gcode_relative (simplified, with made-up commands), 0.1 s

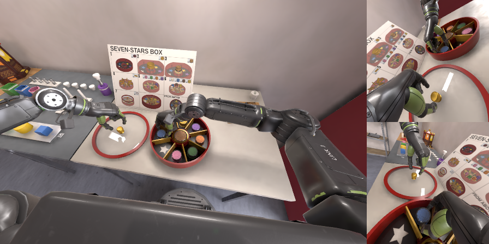R 377 134 38, -27 21 -94, 58 81 1, 21, tips 15 22 124, 15 73 125, 6 44 69, -10 41 60, -22 41 55. L 376 336 63, 0 -2 -100, -63 77 -1, 26, tips 15 -18 125, 15 -75 126, 6 -43 74, -10 -40 66, -21 -39 59. Base. Camera 95 11 506, 59 6 -80, 11 -99 0

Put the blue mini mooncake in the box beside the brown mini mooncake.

T1 G91 G1 X0.0 Y0.0 Z0.0 A0.0 B0.0 C0.0 S24.8
T1 M100 (thumb) -0.8 -6.4 0.3
T1 M100 (index) -0.2 6.3 0.3
T2 G91 G1 X0.0 Y0.0 Z0.0 A0.0 B0.0 C0.0 S25.4
